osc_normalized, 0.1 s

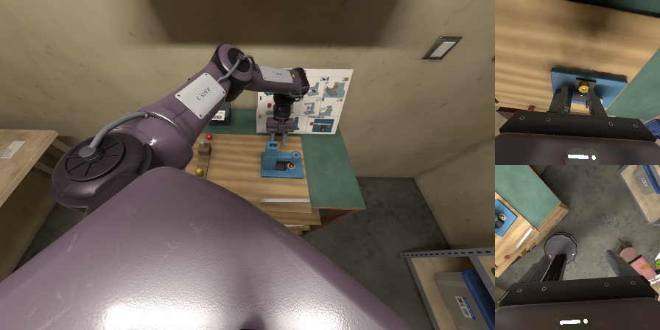R 416 -300 423, 0 0 -100, 0 -100 0, 110. L 544 234 87, -33 -24 -91, 65 -76 -4, 37. Base. Head 40 59. Camera 109 41 686, 39 33 -86, 64 -77 0

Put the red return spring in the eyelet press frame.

[0.000, 0.000, 0.000, 0.000, 0.000, 0.000, -1.00, -0.105, 0.117, 0.048, 0.114, 0.009, 0.156, 0.19, 0.000, 0.000, 0.000, 0.000, 0.000]
